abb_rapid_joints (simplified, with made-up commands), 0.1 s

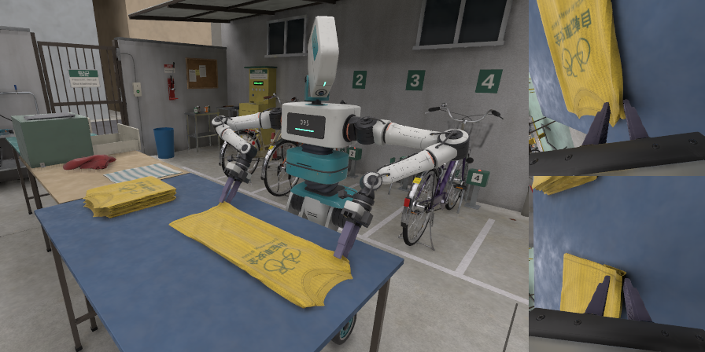R joints 76 59 -106 137 -152 75 1, 427 -216 32, 58 -1 -82, -82 1 -58, 30. L joints 62 91 -90 128 41 -45 -32, 432 384 30, 57 -1 -82, -82 1 -57, 29. Torso joints 344. Base. Camera 1197 789 567, -68 -67 -31, -70 71 1
T_ROB_R: MoveAbsJ [76.4,59.3,-106.3,136.8,-152.0,74.7,1.4], v10, fine, tool0;
T_ROB_R: g_MoveTo 29.9;
T_ROB_L: MoveAbsJ [62.2,90.7,-90.2,128.0,40.8,-44.7,-31.8], v10, fine, tool0;
T_ROB_L: g_MoveTo 29.5;
Set_torso [343.7];
Set_base [0.0,0.0,0.0];

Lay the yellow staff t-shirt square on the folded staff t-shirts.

T_ROB_R: MoveAbsJ [76.3,59.4,-106.3,137.2,-152.1,74.9,1.5], v20, fine, tool0;
T_ROB_L: MoveAbsJ [62.1,91.0,-90.2,128.4,40.6,-44.7,-31.6], v20, fine, tool0;
